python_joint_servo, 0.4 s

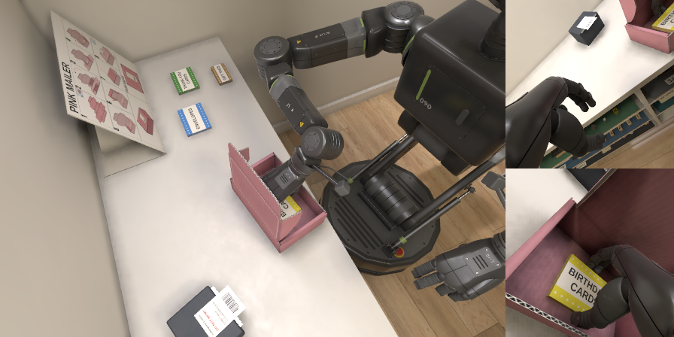R joints 88 28 -84 109 43 -92 72, 527 -68 20, 1 -14 -99, 100 6 0, 72, tips 15 2 124, 24 90 125, 6 90 125, -10 43 56, -22 41 51. L joints 73 76 -39 139 77 -86 47, 390 261 144, 0 0 -100, -98 20 0, 43, tips 15 -18 124, 23 -76 125, 7 -76 125, -10 -40 66, -22 -39 59. Torso joints 183. Base. Camera 731 202 781, -23 -45 -86, -85 52 -5
right.servo_j([1.536, 0.482, -1.458, 1.903, 0.749, -1.605, 1.265])
right.gripper.move(0.072)
right.move_thumb(0.015, 0.002, 0.124)
right.move_index(0.024, 0.090, 0.125)
right.move_middle(0.006, 0.090, 0.125)
right.move_ring(-0.010, 0.043, 0.056)
right.move_little(-0.022, 0.041, 0.051)
left.servo_j([1.269, 1.329, -0.680, 2.431, 1.346, -1.503, 0.824])
left.gripper.move(0.043)
left.move_thumb(0.015, -0.018, 0.124)
left.move_index(0.023, -0.076, 0.125)
left.move_middle(0.007, -0.076, 0.125)
left.move_ring(-0.010, -0.040, 0.066)
left.move_little(-0.022, -0.039, 0.059)
torso.move(0.183)
base.move(0.000, 0.000, 0.000)

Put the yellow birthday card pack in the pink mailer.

right.servo_j([1.536, 0.483, -1.457, 1.904, 0.750, -1.605, 1.264])
right.gripper.move(0.080)
right.move_thumb(0.015, -0.002, 0.124)
right.move_index(0.024, 0.095, 0.125)
right.move_middle(0.006, 0.095, 0.125)
right.move_ring(-0.010, 0.042, 0.058)
right.move_little(-0.022, 0.041, 0.052)
left.servo_j([1.270, 1.328, -0.680, 2.430, 1.347, -1.505, 0.824])
left.move_middle(0.006, -0.076, 0.125)
left.move_little(-0.021, -0.039, 0.060)
